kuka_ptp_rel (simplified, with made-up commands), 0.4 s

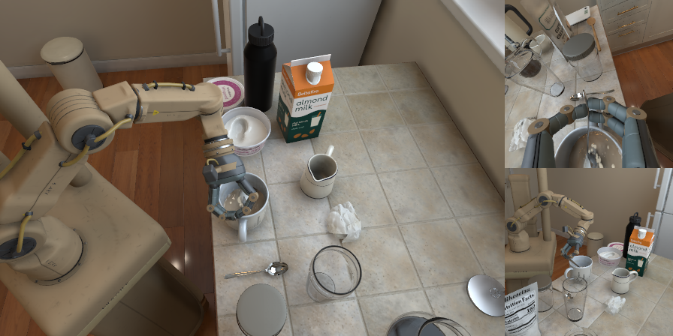R joints -73 45 74 -83 104 -160, 323 264 132, 67 -46 -59, -70 -66 -28, 0, tips 0 -7 108, 10 4 109, -10 4 109. Torso joints 458. Camera 488 89 680, -33 44 -84, 79 61 1

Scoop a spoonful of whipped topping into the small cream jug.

PTP_REL {A1 -2.65, A2 -11.95, A3 14.39, A4 -0.63, A5 -3.54, A6 5.04}
